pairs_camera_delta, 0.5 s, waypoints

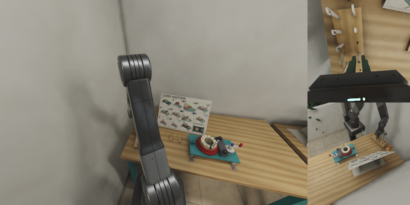R -71 232 822, 0 82 58, 100 3 -4, 16. Base. Camera 1562, 0 -82 -57

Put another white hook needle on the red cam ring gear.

position x=+0 y=-10 z=-7 grip=-16 | base forward=+0 left=+0 turn_left=+0.0
